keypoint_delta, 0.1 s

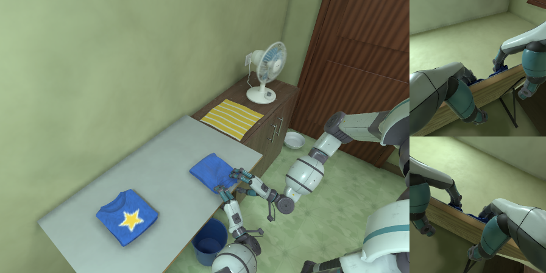R 147 996 725, -84 32 44, -28 -95 17, 77, tips 21 9 154, 30 107 154, 6 107 154. L 71 997 642, -46 32 83, 17 95 -28, 76, tips 21 -10 153, 30 -107 155, 6 -107 155. Camera 970, 0 69 73, 100 0 0

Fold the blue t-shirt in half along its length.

R504501498499496500501504499t500500500i500499500m500496499 L504502497498486504502514496t500501500i500504500m500505499
